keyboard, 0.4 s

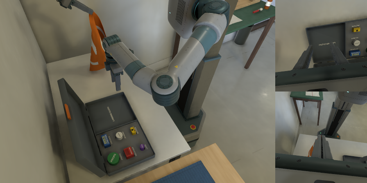R -258 557 1090, 70 65 30, 40 0 -92, 2. L -110 799 763, 0 100 0, 39 0 -92, 59. Base. Camera 1005, 0 75 66, 100 -1 0

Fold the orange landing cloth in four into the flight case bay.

R> a1 w1 x1
